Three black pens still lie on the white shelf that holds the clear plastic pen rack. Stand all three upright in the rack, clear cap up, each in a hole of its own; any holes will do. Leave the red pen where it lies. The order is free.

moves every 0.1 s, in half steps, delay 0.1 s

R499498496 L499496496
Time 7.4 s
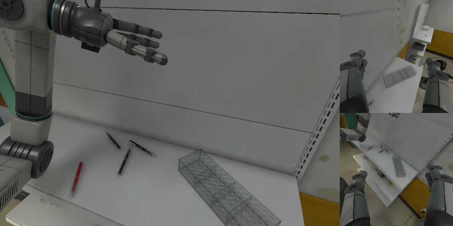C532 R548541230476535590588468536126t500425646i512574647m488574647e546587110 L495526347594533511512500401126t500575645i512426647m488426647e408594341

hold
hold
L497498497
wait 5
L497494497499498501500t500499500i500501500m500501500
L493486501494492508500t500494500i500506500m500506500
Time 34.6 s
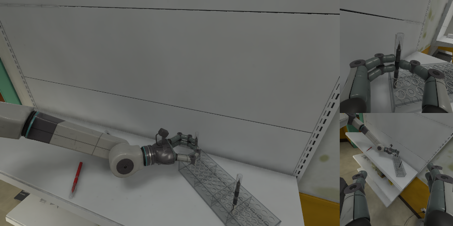C532 R548540230476535590588468536126t500425646i512574647m488574647e546587110 L523609369593507535535498406006t500514629i512491631m488491631e387559339

Lt500502500i500498500m500498500
Lt500503500i500497500m500497500
Lt500507500i500491499m500491499
Lt500505500
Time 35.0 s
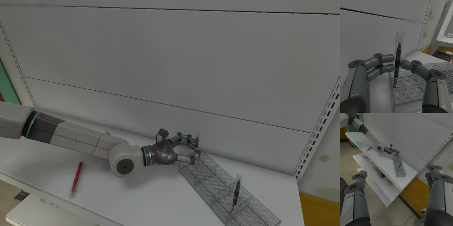C532 R548541230476535590588468536126t500425646i512574647m488574647e546587110 L523609369593507535535498406011t500516629i512488631m488488631e387559339

Li500493500m500493500
hold
hold
Lt500500501
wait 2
L472488488
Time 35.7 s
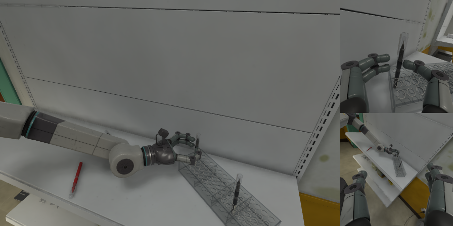C532 R548540230476535590588468536126t500425646i512574647m488574647e546587110 L523609369593507535535498406024t500521629i512480631m488480631e387559339

L447482478497500500500
L443482482487496501500
L455488490474492502500
L453494500459488503500
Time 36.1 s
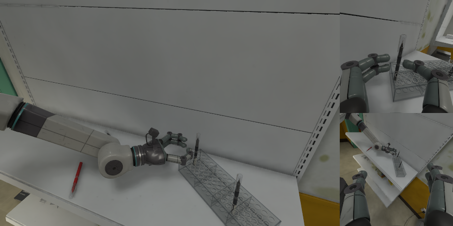C532 R548540230476535590588468536126t500425646i512574647m488574647e546587110 L515607367593509536536494407023t500521630i512480631m488480631e385547335

L442496508449484504500
L430496513448478502500
L422496515449476504500
L417498519449474504500
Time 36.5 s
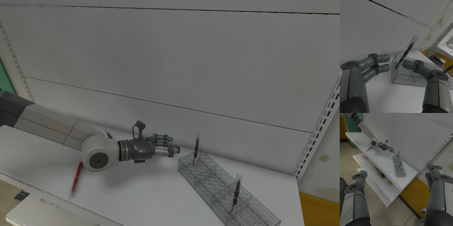C532 R548541230476535590588468536126t500425646i512574647m488574647e546587110 L504607368588523541547466419024t500521630i512480631m488480631e380534328

L411498525449472504500
L408502530450470505500
L407504535453468505500
L404504540456464505500
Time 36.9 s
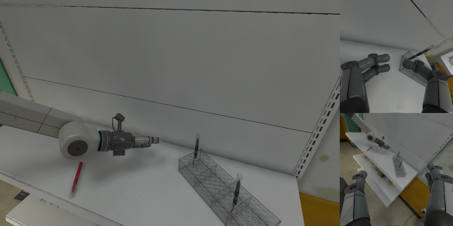C532 R548540230476535590588468536126t500425646i512574647m488574647e546587110 L486608374579542546562442447024t500521630i512480631m488480631e370528317

L402506544457462507500
L402508544459460508500
L403510546461458508500
L408512547464456511500
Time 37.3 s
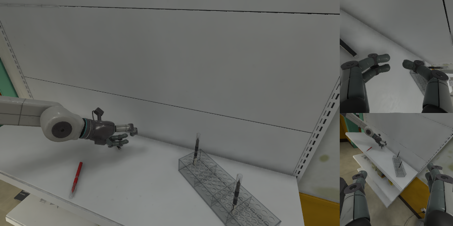C532 R548540230476535590588468536126t500425646i512574647m488574647e546587110 L465611383564560549573434485024t500521630i512480631m488480631e356536308

L415514549467454511500
L422518551468454513500
L429518550471452513500e564444520
L446516539478460512500e566450521
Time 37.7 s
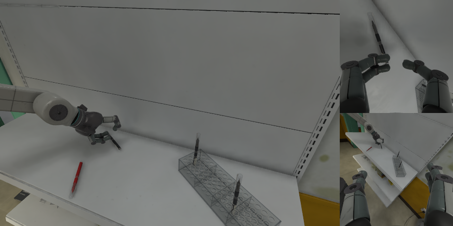C532 R548541230476535590588468536126t500425646i512574647m488574647e546587110 L447615394542576549577441526024t500521630i512480631m488480631e362526307

L466512526485470511500e556464519
L485504511e532484514
Le514492506
L497496497501498501500
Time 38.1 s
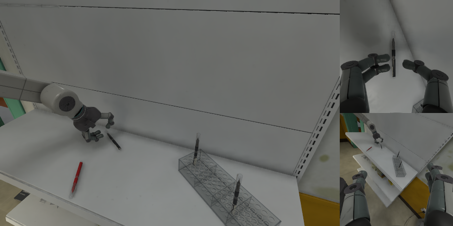C532 R548541230476535590588468536126t500425646i512574647m488574647e546587110 L439618400526584547572451549024t500521630i512480631m488480631e372519311

L497496497
L500496497500500500500
hold
hold
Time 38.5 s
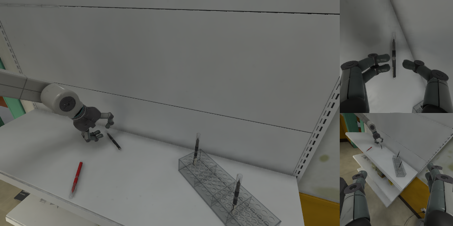C532 R548540230476535590588468536126t500425646i512574647m488574647e546587110 L438618400525584547572451549024t500521630i512480631m488480631e373518311

L497496497
hold
L501502504491500505500
L509512516477500513500
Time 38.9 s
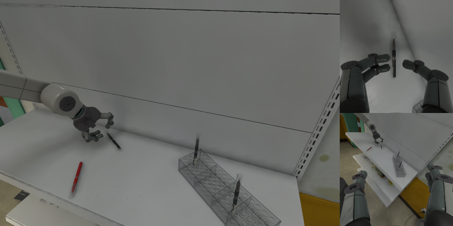C532 R548540230476535590588468536126t500425646i512574647m488574647e546587110 L438618400525585547572452550024t500521630i512480631m488480631e373518311

L513524523461498520500
L513530523455498522500
L511532517455498522500
L505532509461498520500
